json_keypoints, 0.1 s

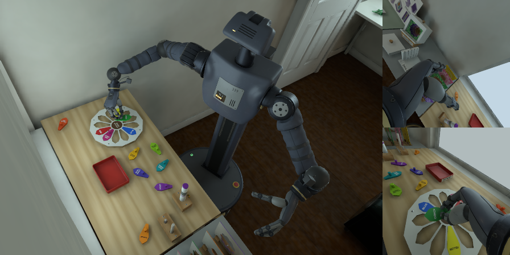R 308 -485 89, -5 42 -91, 98 21 4, 6, tips 16 35 125, 24 54 126, 6 58 125, -10 41 63, -21 40 57. L 520 348 447, 42 -79 -45, -73 -59 35, 96, tips 15 12 123, 21 -106 124, 4 -106 125, -13 -107 122, -28 -104 102. Base. Camera 992 291 1317, -56 -28 -78, -57 81 12
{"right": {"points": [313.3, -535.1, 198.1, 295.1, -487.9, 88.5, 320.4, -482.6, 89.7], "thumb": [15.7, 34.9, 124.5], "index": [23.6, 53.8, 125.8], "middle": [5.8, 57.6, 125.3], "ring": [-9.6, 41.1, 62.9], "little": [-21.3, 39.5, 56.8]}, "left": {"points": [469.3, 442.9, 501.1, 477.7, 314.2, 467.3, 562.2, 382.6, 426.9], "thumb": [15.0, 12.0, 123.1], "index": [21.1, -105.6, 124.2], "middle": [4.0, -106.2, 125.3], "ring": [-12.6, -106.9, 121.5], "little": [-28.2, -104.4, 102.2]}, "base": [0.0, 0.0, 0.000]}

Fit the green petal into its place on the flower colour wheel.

{"right": {"points": [302.8, -530.7, 192.8, 278.9, -485.7, 83.7, 297.5, -478.4, 84.4], "thumb": [16.1, 38.8, 123.5], "index": [23.2, 52.3, 125.3], "middle": [6.6, 55.8, 124.5], "ring": [-9.7, 41.0, 63.7], "little": [-20.5, 39.5, 57.2]}, "left": {"points": [469.3, 443.0, 500.9, 477.7, 314.4, 467.2, 562.2, 382.8, 426.8]}}
